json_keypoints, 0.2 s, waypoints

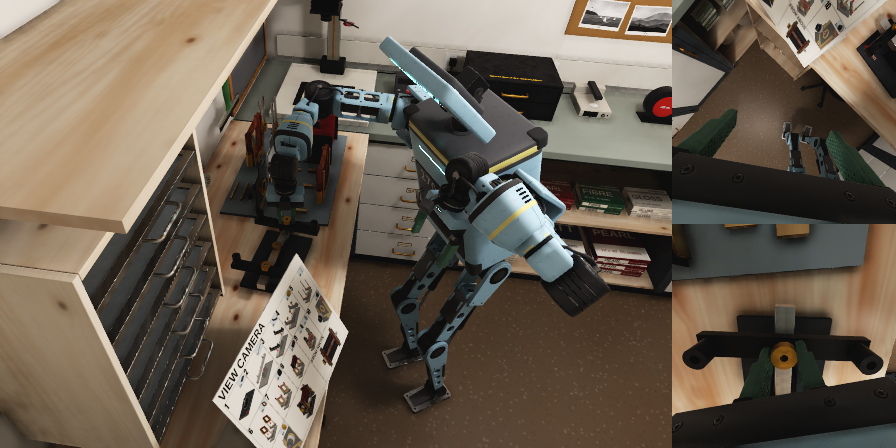R 521 -179 97, 0 0 -100, -93 36 0, 28. L 317 289 353, 26 0 -97, 0 -100 0, 110. Base. Camera 852 963 1175, -30 -67 -68, -93 37 3
{"right": {"points": [521.3, -178.8, 216.7, 543.8, -187.8, 96.7, 498.5, -170.5, 96.8]}, "left": {"points": [285.5, 288.9, 468.7, 316.7, 223.7, 353.0, 316.8, 353.7, 352.8]}, "base": [0.0, 0.0, 0.000]}

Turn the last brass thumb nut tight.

{"right": {"points": [521.4, -177.9, 215.8, 551.0, -189.2, 95.8, 491.5, -167.1, 95.8]}, "left": {"points": [285.8, 289.1, 468.5, 316.9, 223.9, 352.7, 317.1, 353.9, 352.6]}, "base": [0.3, 0.0, 0.000]}
